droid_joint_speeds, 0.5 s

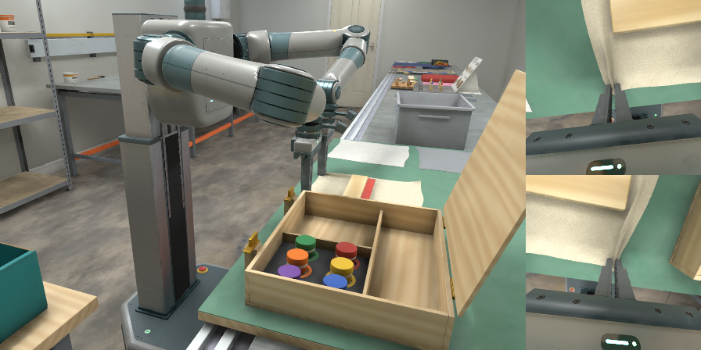R joints 86 29 -104 128 -103 80 -80, 433 -92 13, 0 0 -100, 1 -100 0, 7. L joints 97 28 -118 129 -101 67 -78, 436 107 13, 0 1 -100, 1 -100 -1, 7. Torso joints 671. Base. Camera 669 -1105 447, -32 88 -35, 94 34 1

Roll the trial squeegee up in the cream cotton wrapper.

[0.00, -0.02, 0.00, 0.00, 0.00, 0.01, 0.02, 1.00, 0.00, 0.00, 0.00, -0.01, 0.01, -0.01, -0.01, 0.97, 0.000, 0.000, 0.000, 0.000]
